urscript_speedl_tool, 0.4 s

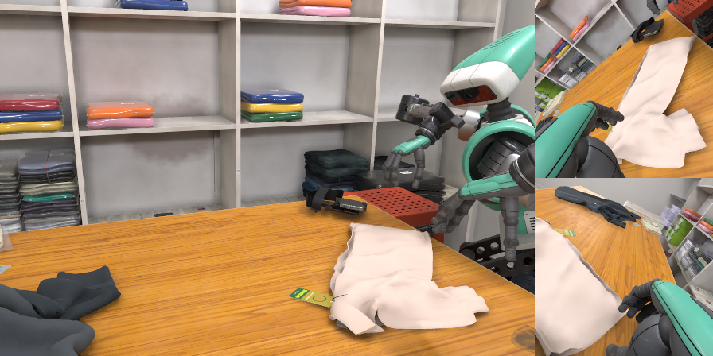R 379 354 1231, -7 96 -25, -97 -12 -19, 45, tips 15 17 125, 21 77 125, 4 77 125, -12 78 122, -27 79 110. L 362 314 748, -11 99 1, 59 7 -81, 96, tips 15 12 123, 21 -104 125, 4 -106 125, -13 -107 122, -28 -104 102. Camera 484, 0 27 96, 100 -1 0

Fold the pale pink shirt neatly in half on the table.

speedl(in_tool([-0.086, 0.066, -0.082, 0.06, 0.01, 0.02]), a=5) # right
rq_move(108) # right
set_thumb([0.000, 0.000, 0.000]) # right
set_index([0.000, 0.000, 0.000]) # right
set_middle([0.000, 0.000, 0.000]) # right
set_ring([0.000, 0.000, 0.000]) # right
set_little([-0.002, 0.007, 0.000]) # right
speedl(in_tool([0.000, 0.000, 0.000, 0.00, 0.00, 0.00]), a=5) # left
rq_move(0) # left
set_thumb([0.000, 0.000, 0.000]) # left
set_index([0.000, 0.000, 0.000]) # left
set_middle([0.000, 0.000, 0.000]) # left
set_ring([0.000, 0.000, 0.000]) # left
set_little([0.000, 0.000, 0.000]) # left
